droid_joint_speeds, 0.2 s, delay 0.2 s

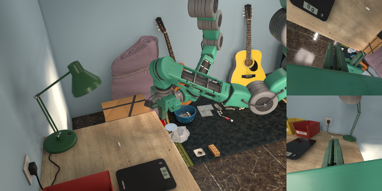R joints -37 -50 6 117 56 45 84, 357 -143 1054, 100 3 1, 2 -93 38, 3. L joints -29 -21 58 80 126 150 -25, 368 1 1083, -1 -14 -99, 7 -99 14, 8. Torso joints 460. Base. Camera 757 773 1721, -32 -79 -52, -90 43 -9

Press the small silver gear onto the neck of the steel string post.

[0.00, 0.00, 0.00, 0.00, 0.00, 0.00, 0.00, 1.00, -0.37, 0.50, -0.42, -0.06, 0.28, -0.24, 0.81, 1.00, 0.000, 0.000, 0.000, 0.00]
